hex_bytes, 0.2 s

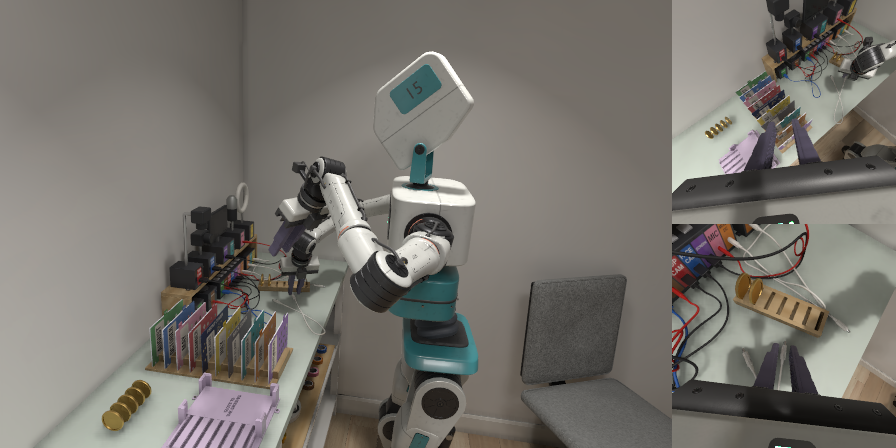R -114 732 1561, -14 88 45, 95 0 31, 20. L -117 398 1088, -43 82 38, 67 0 75, 30. Base. Camera 767, 2 29 96, 100 -5 0

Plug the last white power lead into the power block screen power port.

7ED80380A800800800D7F800800800800800800C3D800800800
